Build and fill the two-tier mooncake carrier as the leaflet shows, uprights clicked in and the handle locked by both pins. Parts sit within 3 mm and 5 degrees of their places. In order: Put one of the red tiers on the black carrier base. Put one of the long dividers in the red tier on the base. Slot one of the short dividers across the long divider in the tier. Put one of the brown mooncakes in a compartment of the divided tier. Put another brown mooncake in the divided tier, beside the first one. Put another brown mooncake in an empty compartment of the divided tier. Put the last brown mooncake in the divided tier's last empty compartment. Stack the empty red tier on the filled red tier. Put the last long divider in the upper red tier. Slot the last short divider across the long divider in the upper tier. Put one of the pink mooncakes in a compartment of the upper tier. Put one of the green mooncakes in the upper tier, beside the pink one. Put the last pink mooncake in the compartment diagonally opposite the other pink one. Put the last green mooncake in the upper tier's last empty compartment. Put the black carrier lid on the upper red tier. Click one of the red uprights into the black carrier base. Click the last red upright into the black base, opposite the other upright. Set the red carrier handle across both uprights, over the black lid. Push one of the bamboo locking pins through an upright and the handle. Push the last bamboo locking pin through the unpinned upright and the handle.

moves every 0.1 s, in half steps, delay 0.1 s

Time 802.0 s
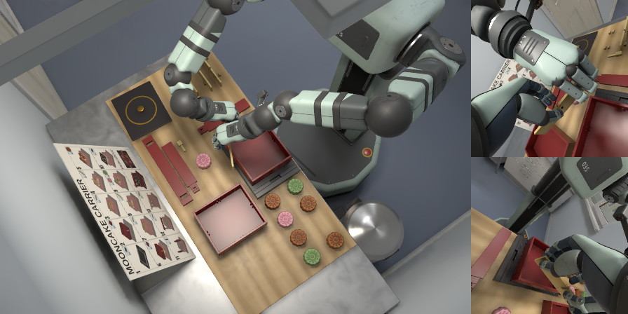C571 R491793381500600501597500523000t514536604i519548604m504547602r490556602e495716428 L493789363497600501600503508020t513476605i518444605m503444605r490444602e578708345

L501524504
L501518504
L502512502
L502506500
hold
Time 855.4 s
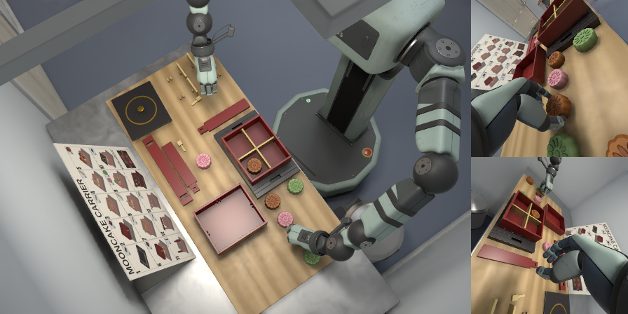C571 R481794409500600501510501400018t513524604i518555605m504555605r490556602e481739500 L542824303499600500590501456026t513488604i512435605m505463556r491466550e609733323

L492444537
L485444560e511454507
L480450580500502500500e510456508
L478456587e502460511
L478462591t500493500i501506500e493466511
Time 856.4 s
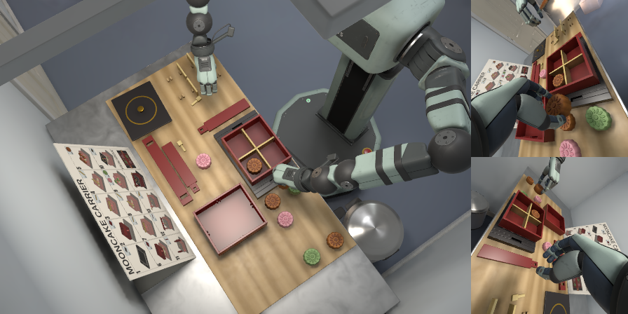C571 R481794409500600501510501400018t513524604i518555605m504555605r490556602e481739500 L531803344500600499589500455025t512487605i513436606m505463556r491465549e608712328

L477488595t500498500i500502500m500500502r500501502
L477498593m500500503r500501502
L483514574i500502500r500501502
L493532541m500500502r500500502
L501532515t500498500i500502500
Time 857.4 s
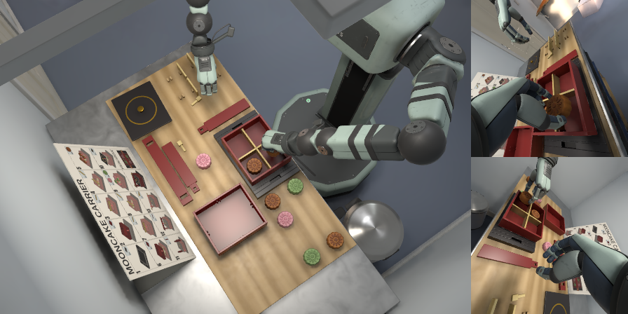C571 R481794409500600501510500400018t513524604i518555605m504555605r490556602e481739500 L526808365500600499589500454026t512488605i512435606m505464560r491466554e595713332

L502498498m500500501
L503498497
Lt500498500i501502500
hold
hold
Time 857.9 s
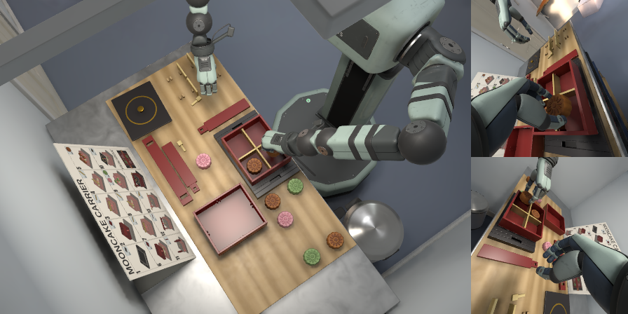C571 R481794409500600501510501400018t513524604i518555605m504555605r490556602e481739500 L526808365500600499589500454026t513488605i513435606m505464561r491466554e595713332

L502512498i500502499
L503526497502500502500t500497499i500503499
L502536498t500495499i500505499m500500499
L502538498t500493499i500506499m500500498r500500498
L502534500m500500497
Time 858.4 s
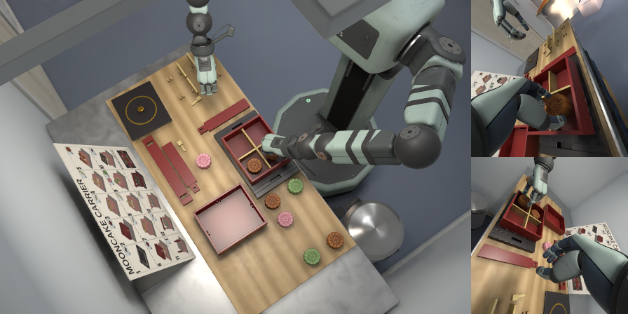C571 R481794409500600501510501400018t513524604i518555605m504555605r490556602e481739500 L525816364499600499589501454025t513488604i512436605m505463560r491466553e593718331

L504530501r500500498
L502522500m500500497r500500498
L504514501
hold
hold
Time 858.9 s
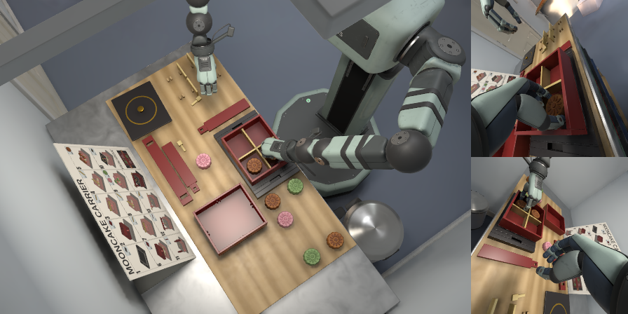C571 R481794409500600501510500400018t513524604i518555605m504555605r490556602e481739500 L525820364499600499589501454025t513487604i512436605m505463556r492466550e591722331

hold
L502500500t500497500i500503500
Lt500501500i500499500
hold
Lt500501500i500499500
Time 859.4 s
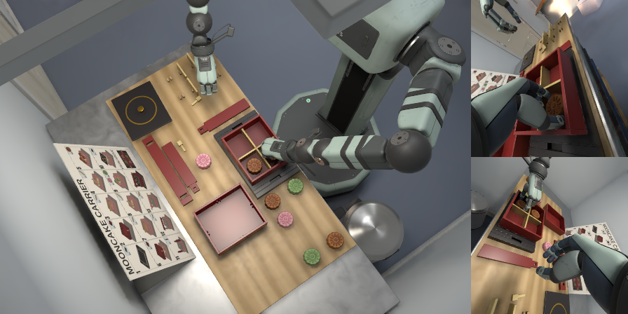C571 R481794409500600501510500400018t513524604i518555605m504555605r490556602e481739500 L525820364499600499589501454028t512489604i512434605m505463556r492466550e591722331

Lt500501500i500499500
Lt500502500i500499500
Lt500505500i500495500
Lt500507500i500494500m500500503r500500502
Lt500507500m500500504r500500504
Lt500507500m500500505
Lr500500503
Lt500506499
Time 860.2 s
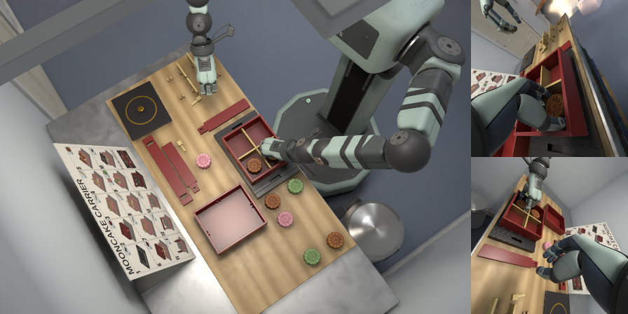C571 R481794410500600500510500400018t513524604i518555605m504555605r490556602e481739500 L525820365499600499589501454034t513493605i512429605m505464561r492466554e591723331

Lt499506499
Li501498500
hold
Li501497500
Lt498508499
L504486499t498510499i501495500e507496497
L504466499i501494500e512482501
L507442495t497509499e522460503
L510420490500502500500t498505499i500498500e534446505
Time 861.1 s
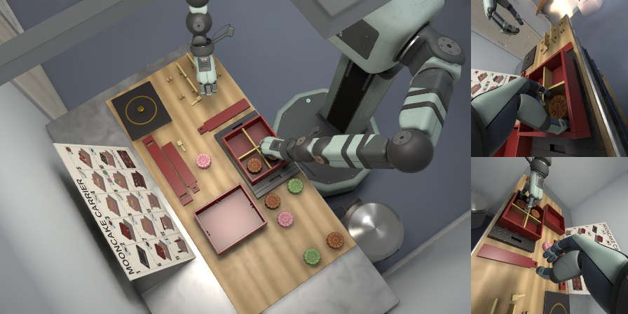C571 R481795409500600501510501400018t513524604i518555605m504555605r490556602e481739500 L525816365499600499589501454042t513498604i513424605m505464562r492466555e594718331

L518410475500504500500t498503499i499502500e551444503
L530414458500504500500t500496500
L542430440t501494501
L554454424500504500500
L560478415
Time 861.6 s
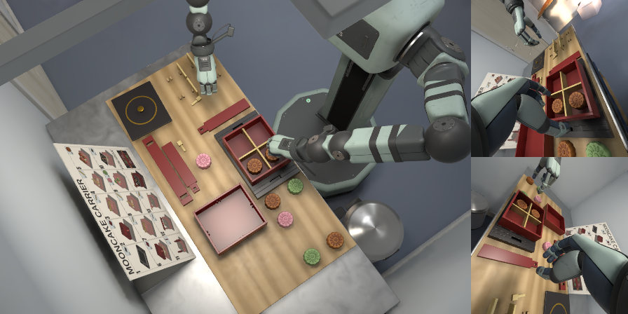C571 R481794410500600500510500400018t513524604i518555605m504555605r490556602e481739500 L533795354499600499588501452041t512498604i513425605m505464562r491466555e613706330

L561498411500502498500t501498500
L560512413498502498500
L560524415498504500500
L560532417e536530487
L559540419500502498500e525532487
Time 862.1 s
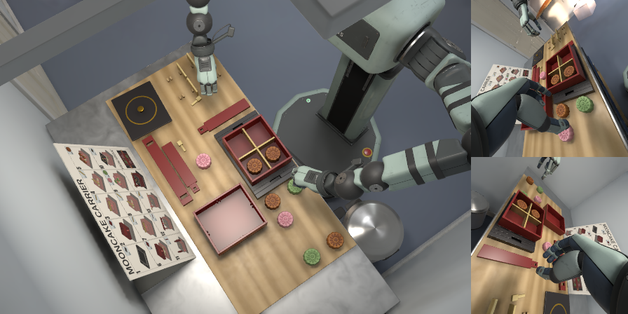C571 R481794409500600501510501400018t513524604i518555605m504555605r490556602e481739500 L549797330499600500586501450038t513495604i513425605m505464562r492466555e627711328

L559544421498504498500e515534487
L556550422498504500500e507534487
L553554426e497536487
L550556431500502500500e491542486
L544554440500504500500e489542487
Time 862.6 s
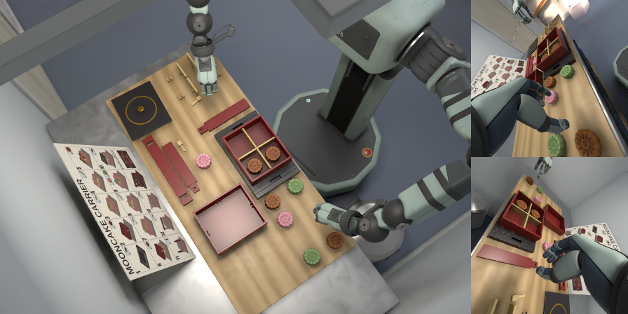C571 R481794409500600501510501400018t513524604i518555605m504555605r490556602e481739500 L563811309499600500585501448038t513495604i513425605m505464562r492466555e629721324

L534546456e488540489
L522532474e491526494
L510512490498500500500e495512497
L502500500e496504499
hold
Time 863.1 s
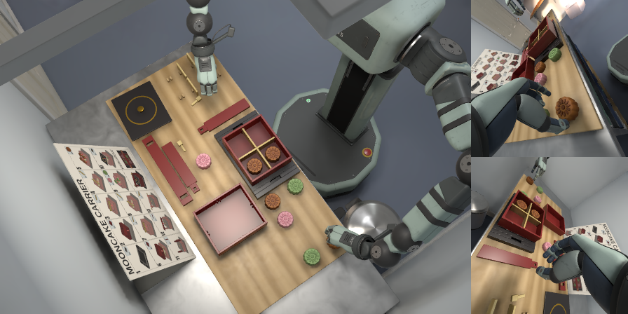C571 R481794409500600501510501400018t513524604i518555605m504555605r490556602e481739500 L570819300499600500584501446038t513495604i513425605m505464562r491466555e628726323

hold
hold
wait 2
L499498504
hold
L502498502
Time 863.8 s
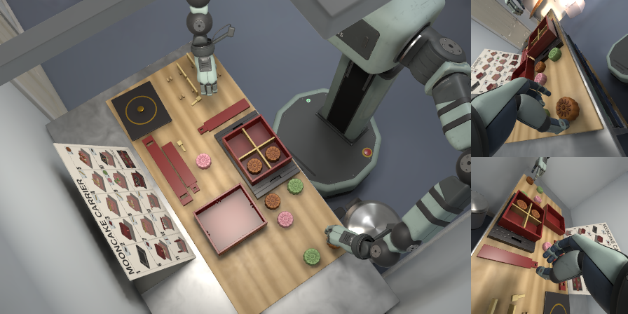C571 R481794409500600501510501400018t513524604i518555605m504555605r490556602e481739500 L569819300499600499584500446038t513495604i513425605m505464562r491466555e628726323

hold
L502502502
L500514502500508500500
L500526502500514498500
L500528502502510498500
L502524502
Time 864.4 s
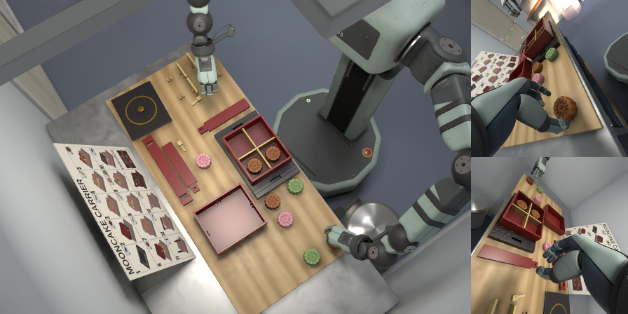C571 R481794409500600501510501400018t513524604i518555605m504555605r490556602e481739500 L569823300500600500581500441038t513495604i513425605m505464562r492466555e624730322

L503520503
L502514502
hold
L502500502
hold
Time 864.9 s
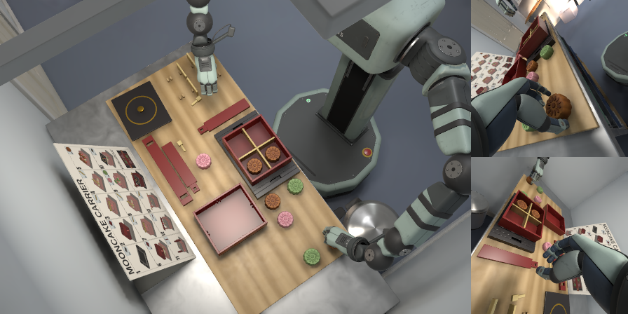C571 R481794409500600501510501400018t513524604i518555605m504555605r490556602e481739500 L569827300500600501580500441038t513495604i513425605m505464562r491466555e623732322

hold
Lt500499500i500502500
Lt500495500i500505500
Li500505500
Lt500496500i500505500
Lt500496500i500505500
Lt500496500i500505500
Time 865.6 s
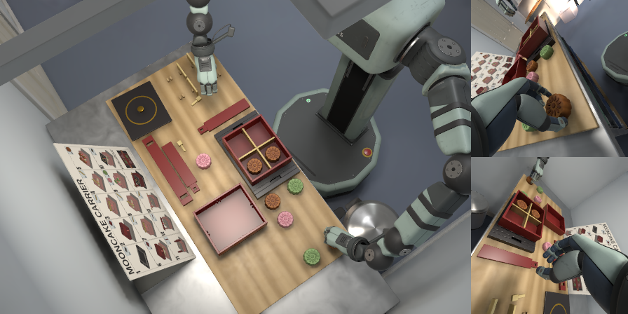C571 R481794409500600501510501400018t513524604i518555605m504555605r490556602e481739500 L569827300500600501581500441030t513490604i513432605m505464562r491466555e623732322

Lt500499500i500501500
Lt500495500i500505500m500500499r500500499
Lm500500497r500500497
Lt500494500i501506500
Lt500493499i501506499m500500497
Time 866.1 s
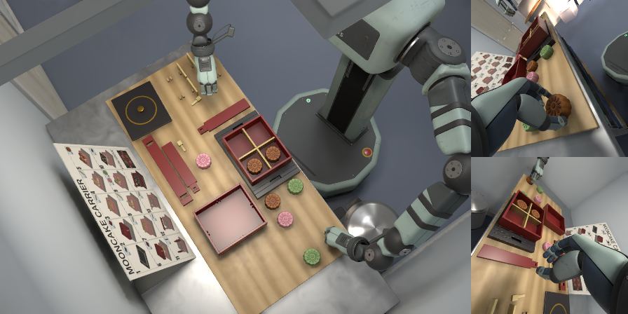C571 R481794409500600501510501400018t513524604i518555605m504555605r490556602e481739500 L569827300500600501581500441028t513489605i512433606m505463559r492466553e623732322

Li501506499m500500497r500500498
Lr500500498
hold
L502488502
L499478506498502500500t500495500m500499499r500499499
L487470524498510500500
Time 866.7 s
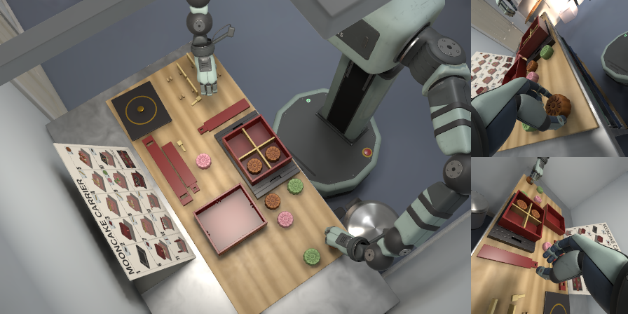C571 R481794409500600501510501400018t513524604i518555605m504555605r490556602e481739500 L569826300500600500580500441026t513488604i513434605m505463557r492466551e624730322

L469468546500518500500
L457466566500524500500t500494500i500506500
L448466578500530500500
L444466584500532500500
L443468588500530500500e454474512
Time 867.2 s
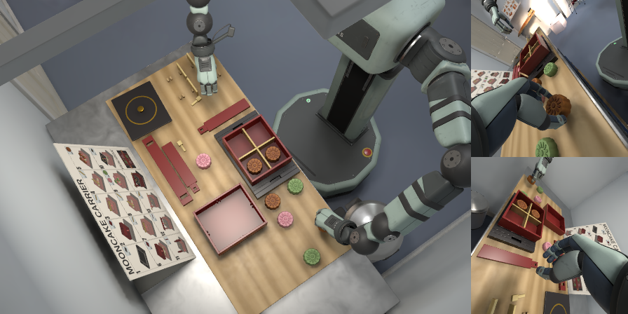C571 R481794409500600501510501400018t513524604i518555605m504555605r490556602e481739500 L559818316500600500566500425026t513487605i513435606m505463556r492465550e615721324

L446470586500530500500
L446470586502532500500t500496499i500504499
L446472586502532500500t500497499m500501501r500500501
L443472588502530502500t500498500i500502500m500501502
L444472586500530502500t500496500i501504500
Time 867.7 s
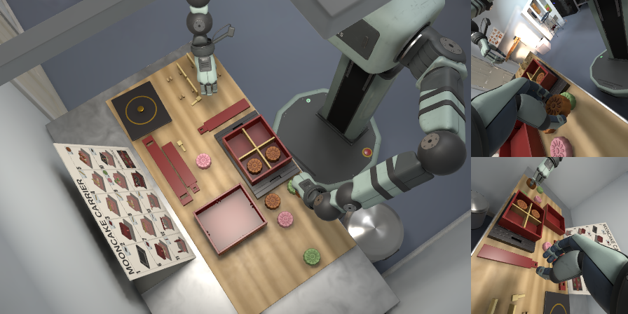C571 R481794409500600501510501400018t513524604i518555605m504555605r490556602e481739500 L542809341500600500539500408026t513487604i512435605m505463557r492465550e600715330

L446474586500530500500t500494500i501505500
L448476587500530500500t500493499i501507499m500500499
L446478586500530500500r500500499
L445480588502532500500t500495499i500505499e434506540
L446482586502530500500t500496500e433512544
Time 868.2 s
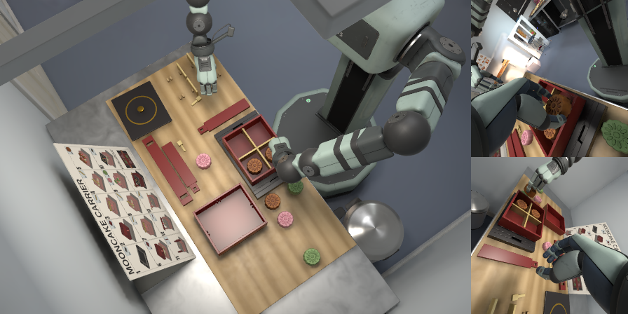C571 R481794409500600501510501400018t513524604i518555605m504555605r490556602e481739500 L528804362501600499514499401025t513487604i513436605m505463557r491465550e582712340

L446490584500530500500i500504500m500500501r500500501e431514552
L452502579500528502500t500494500i500505500e432522555
L467520556500522502500e446532541
L485534529500516500500t500496499
L498526510t500497499i501504499
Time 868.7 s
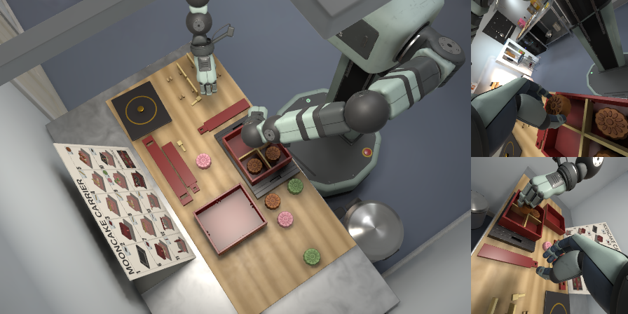C571 R481794410500600500510500400018t513524604i518555605m504555605r490556602e481739500 L515805381501600498489499401024t513486605i512435606m505464557r491465551e567718352

Li501503500m500500501r500501501
Lt500498500
Lt500496500i500504500m500500501
Lt500495500i500505499
Lt500496499i500504499
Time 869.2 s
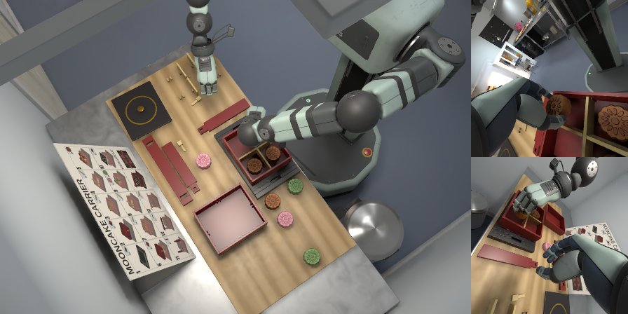C571 R481794409500600501510500400018t513524604i518555605m504555605r490556602e481739500 L515808382501600499487499401025t513487605i512435606m505464558r492466552e566719352

Lt500497500i501503500
L505500497i501502500
Lt500494500i501505500
L504498499i500506499m500500499
Lt500495499i500505499r500500499
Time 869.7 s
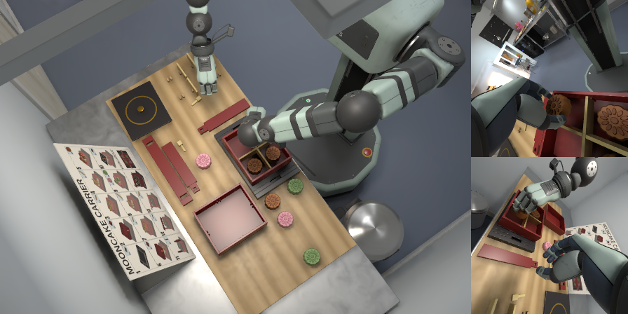C571 R481794409500600501510501400018t513524604i518555605m504555605r490556602e481739500 L515808381501600499487499401025t513487605i513435606m505464559r492466552e566719352

Lt500496499i500504499
L504504501t500497500i500503500r500499500
L504516501m500500501r500500501
L504528501498502500500t500494499i501506499
L502536498m500500499r500500499
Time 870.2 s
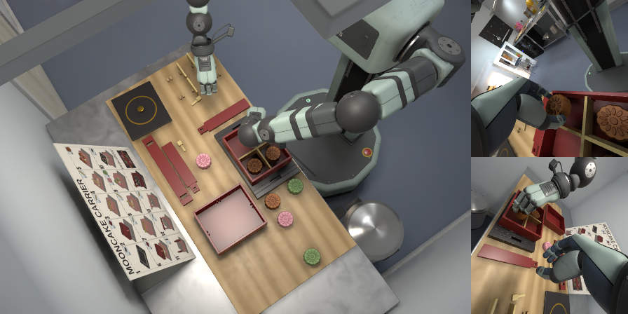C571 R481794409500600501510500400018t513524604i518555605m504555605r490556602e481739500 L515810381501600498487499401025t513487605i512435606m505464558r492466552e565721353

L502536498500500502500t500495499i500504499m500500499
L504532501i500504500
L504524501t500494500i500506500
L504518501m500500499
L504510501
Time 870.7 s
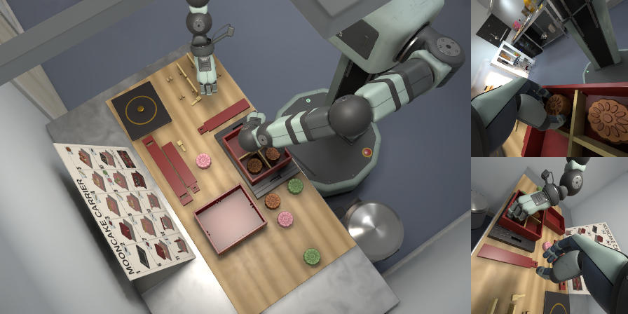C571 R481794409500600501510501400018t513524604i518555605m504555605r490556602e481739500 L515819381500600498487498401024t513486604i512436605m505464557r492465551e563726353

Lt500495499i501505499
Lt500496499i501504499
L502498498t500497500i501503500m500500501r500500501
Lm500500502
Lt500496500i500504500
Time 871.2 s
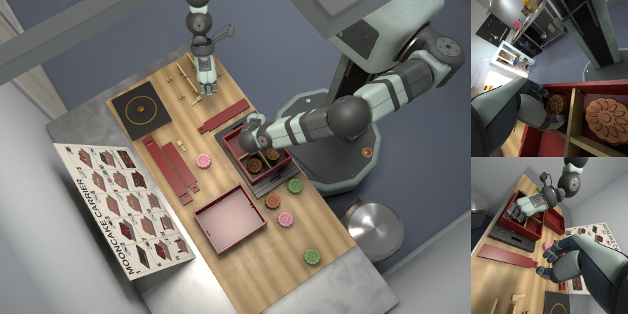C571 R481794409500600501510500400018t513524604i518555605m504555605r490556602e481739500 L515820381500600498487498401025t513487605i513435605m505464557r492465551e563727353

Lt500498500i500502500m500500501
Lt500500499i500500499m500500499r500500499
Lt500501500i500499500
Li500499500
Lt500501500i500499500m500500499
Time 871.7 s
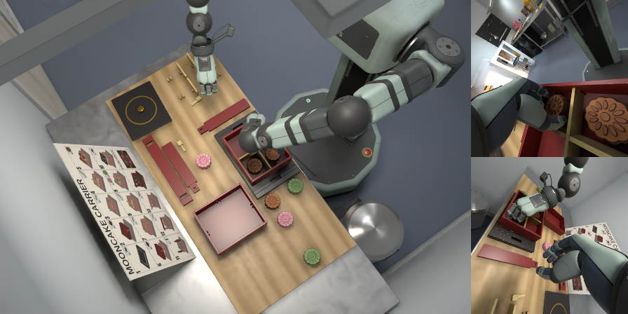C571 R481794409500600501510500400018t513524604i518555605m504555605r490556602e481739500 L515820381500600498487498401027t513488605i513434605m505464557r492465551e563727353

Lt500501500i500499500
Lt500505500i500495500r500500501
Lt500505500i500494500m500500503r500500503
Lm500500504r500501503
Li500498500m500500504r500501503
Lm500500503
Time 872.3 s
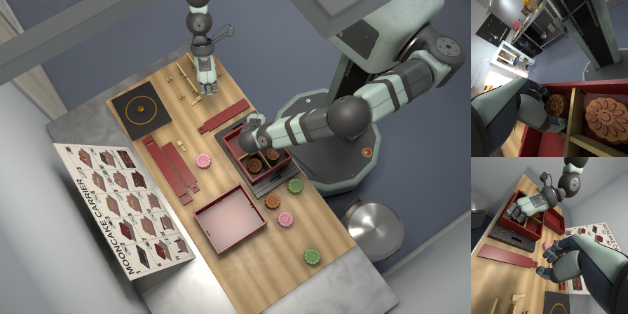C571 R481794409500600501510500400018t513524604i518555605m504555605r490556602e481739500 L515820381500600498487498401036t512494605i512427605m505464560r492466554e563727353

L504500501
Lr500500501
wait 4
L504498501
hold
hold
L504478501t500501500i500498500
L504458499500498500500i501497500
L505456487500486500500
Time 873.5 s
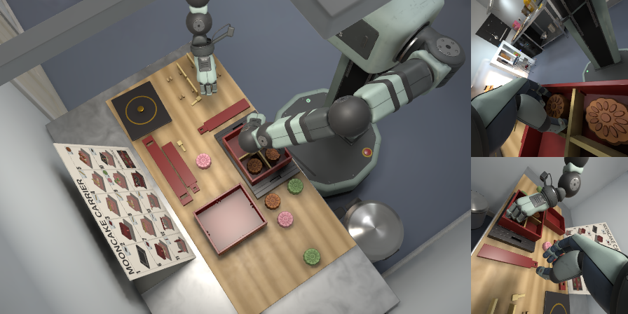C571 R481794409500600501510500400018t513524604i518555605m504555605r490556602e481739500 L515816381500600498487498401037t512495605i513426606m505464562r492466555e564723353

L508468473500472500500i500499500
L510476463502466500500
L509482459502464500500
L510484457500464500500i500501500
L509486459500464500500
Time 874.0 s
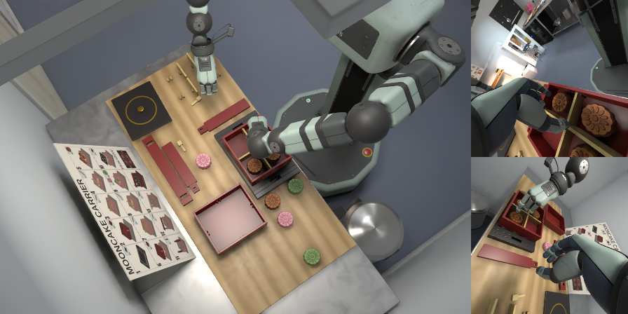C571 R481794409500600501510501400018t513524604i518555605m504555605r490556602e481739500 L517810373501600499514499401038t512495605i513425606m505464562r492466555e574719343

L511486461500464502500e540498466
L511488459500464502500e540500468
L512488457500466500500e539498474
L510490457500466500500e536498477
L510492457500464500500e533500479
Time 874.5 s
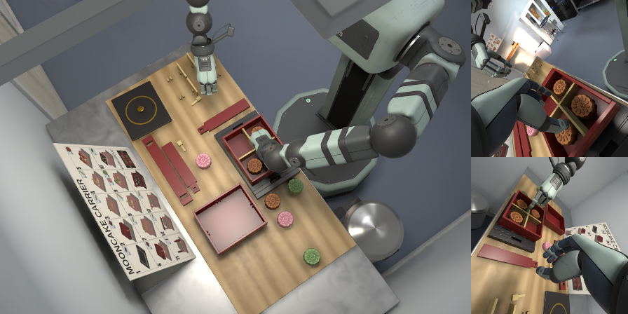C571 R481794409500600501510501400018t513524604i518555605m504555605r490556602e481739500 L519807362500600499546499411038t512495605i513426606m505464562r492466555e586717335

L510494457500464500500e533500481
L512496457500466500500e533502483
L512496457500466500500e533504483
L512498457498466500500
L510500457498464502500
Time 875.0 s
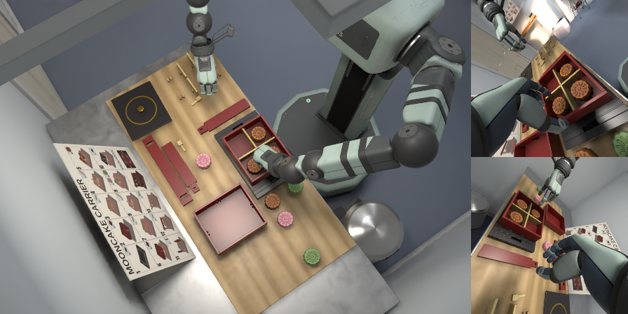C571 R481794409500600501510500400018t513524604i518555605m504555605r490556602e481739500 L521806350501600499573499431038t512495605i513426606m505464562r492466555e595717331

L510504457500464502500
L511508459500466500500
L511512459500464500500
L511514461500464500500
L510518463500466500500
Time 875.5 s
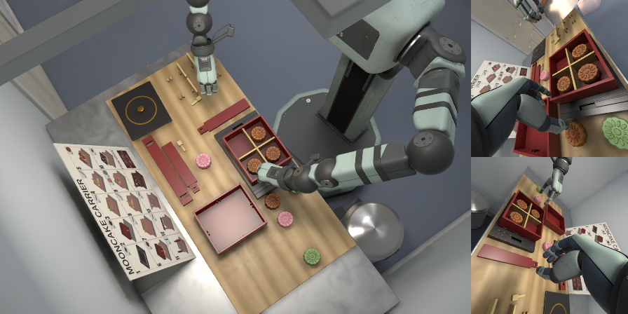C571 R481794409500600501510501400018t513524604i518555605m504555605r490556602e481739500 L523808339500600499591499460038t512495605i513426606m505464562r492466555e602719328

L510522465500466502500
L509528469500464502500
L508532475500464500500
L506534483500466500500
L505534489500470500500
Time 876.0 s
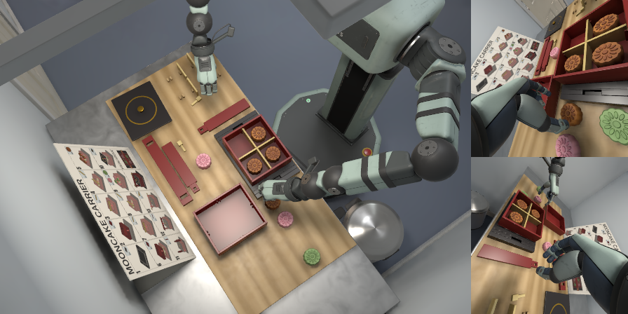C571 R481794409500600501510501400018t513524604i518555605m504555605r490556602e481739500 L524815330500600499600500492038t512495605i513426606m505464562r492466555e603724326

L503520495498482500500
L502506498
hold
hold
hold
hold
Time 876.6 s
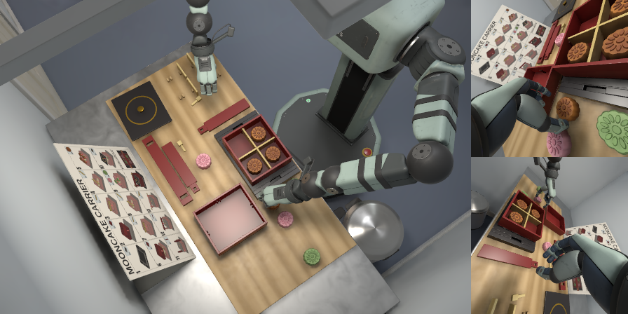C571 R481794409500600501510501400018t513524604i518555605m504555605r490556602e481739500 L525819329500600499600500503038t512495605i513426606m505464562r492466555e602725326

L500498502
hold
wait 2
L502514500502498500500
L502530500502496500500e493530496
L504532501
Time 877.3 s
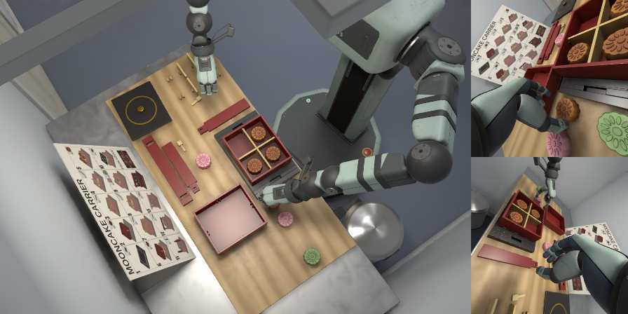C571 R481794409500600501510500400018t513524604i518555605m504555605r490556602e481739500 L524821329500600499600500504038t512495605i513426606m505464562r492466555e601728325

L502526500
L502520500
L502514500
L502506500
hold
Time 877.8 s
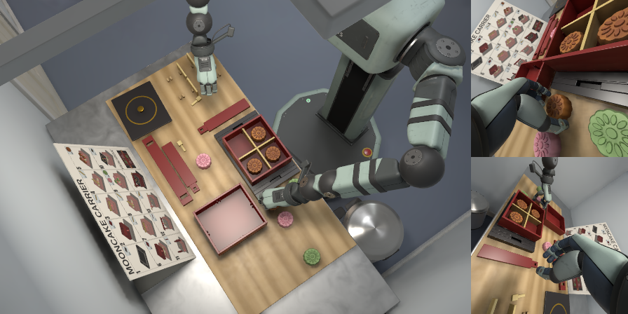C571 R481794409500600501510501400018t513524604i518555605m504555605r490556602e481739500 L524827329500600500600500504038t512495605i513426606m505464562r492466555e600732325

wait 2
Lt500497500i500503500
Lt500494500i500506500
Lt500496500i500504500
Lt500496500i500504500
Lt500497500i500504500
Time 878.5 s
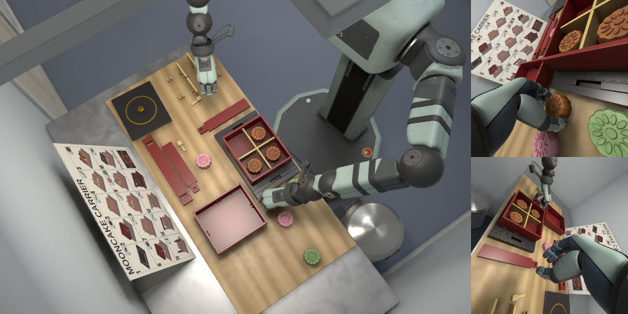C571 R481794409500600501510501400018t513524604i518555605m504555605r490556602e481739500 L524828329500600500600500504030t512490605i513432606m505464562r492466555e600732325

Lt500496500i500504500
Lt500499500i500501500
Lt500495499i500505499m500500499r500500499
Lm500500497r500500497
Lt501494499i501506499
Li501506500m500500497
Lt500494500m500500497r500500498
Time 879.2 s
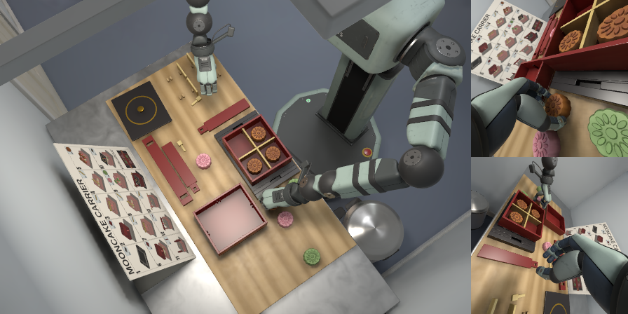C571 R481794409500600501510501400018t513524604i518555605m504555605r490556602e481739500 L524828329500600500600500504027t513489604i513434605m505464559r492466553e600732325

hold
L502492500
L502484500m500499499r500499499
L502470502500508500500
L501454504500522502500
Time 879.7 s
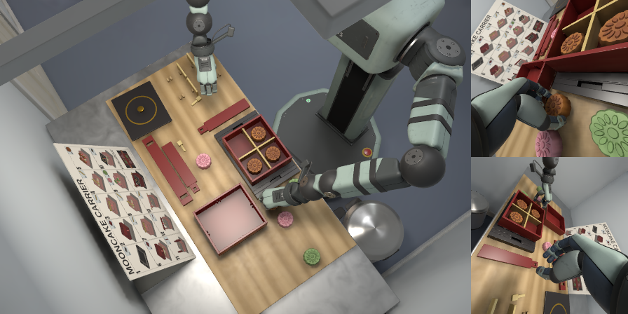C571 R481794409500600501510501400018t513524604i518555605m504555605r490556602e481739500 L524823330500600499600500500026t512488604i513435605m505463556r492466550e601729325

L498446508500534502500
L495446511500536500500t500494499i500506499r500499499
L492448517500536498500
L489450522500536500500
L486454528500536500500
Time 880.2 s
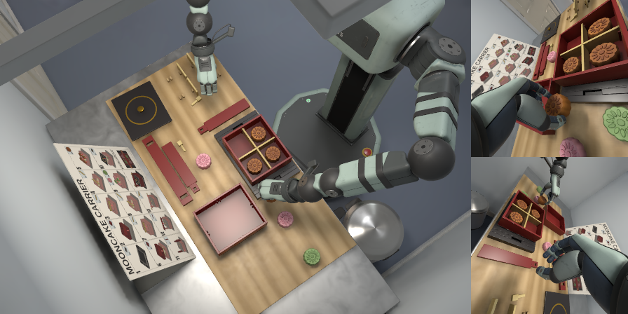C571 R481794409500600501510501400018t513524604i518555605m504555605r490556602e481739500 L522809334500600499594500467026t512487604i513435605m505463556r492465549e601720327

L485458531500536500500
L483462537500536500500
L481466539500536500500
L478472542500536500500e468496515
L478476544500536500500
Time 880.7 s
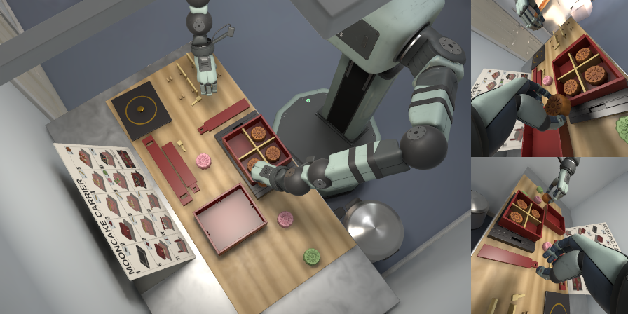C571 R481794409500600501510501400018t513524604i518555605m504555605r490556602e481739500 L517801343500600499580499439025t512487604i513436605m505463556r492465549e595716331

L478480544500536500500
L475484546500536500500
L477488548500534500500
L477492548500534500500
L477496548500536500500
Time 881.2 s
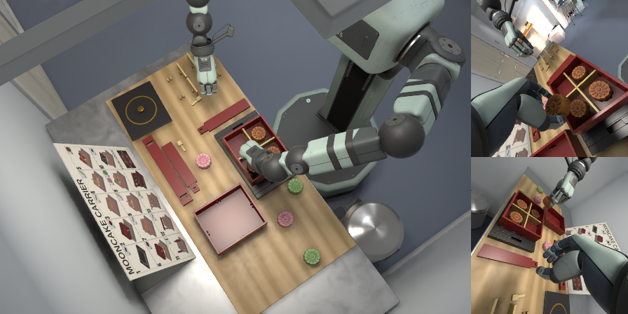C571 R481794409500600501510501400018t513524604i518555605m504555605r490556602e481739500 L510797355500600498555498417025t512487604i513436605m505463556r492465549e583715338

L477500548502536500500
L477504546502536502500
L479510547500536502500
L482518545498534500500
L481524541500534500500
